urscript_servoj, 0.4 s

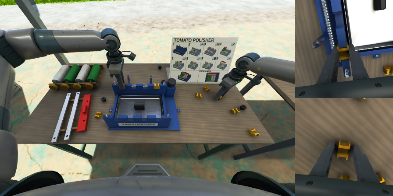R joints 90 65 -104 99 -92 76 3, 570 -466 11, -1 0 -100, -50 86 0, 42. L joints 96 35 -99 107 93 -83 -19, 582 147 105, 0 0 -100, -100 1 0, 22. Torso joints 677. Base. Head 0 52. Camera 131 -1 567, 61 0 -79, 0 -100 0
servoj([1.5664, 1.1425, -1.8148, 1.7195, -1.6139, 1.3302, 0.0569]) # right
rq_move(172) # right
servoj([1.6834, 0.6038, -1.7232, 1.8608, 1.6314, -1.4547, -0.3295]) # left
rq_move(210) # left
set_torso([0.677])
set_base([0.000, 0.000, 0.0000])
set_head([0.0011, 0.9089])

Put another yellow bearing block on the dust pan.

servoj([1.5654, 1.1401, -1.8144, 1.7147, -1.6120, 1.3295, 0.0543]) # right
rq_move(252) # right
servoj([1.6831, 0.6038, -1.7248, 1.8623, 1.6296, -1.4535, -0.3281]) # left
rq_move(171) # left
set_base([0.000, 0.000, -0.0002])
set_head([0.0033, 0.9095])
